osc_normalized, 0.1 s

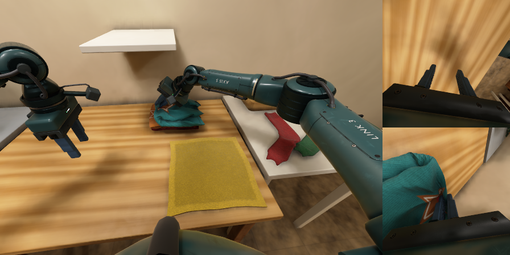R 658 47 871, 36 66 -66, 2 70 71, 7. L 423 250 899, 0 1 -100, -100 -7 0, 50. Base. Head -8 40. Camera 113 -12 1188, 76 -11 -64, -14 -99 0

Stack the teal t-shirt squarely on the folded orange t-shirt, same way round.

[0.008, 0.011, 0.000, 0.000, 0.000, 0.000, 0.87, 0.000, 0.000, 0.000, 0.000, 0.000, 0.000, 0.09, 0.000, 0.000, 0.000, 0.000, 0.000]
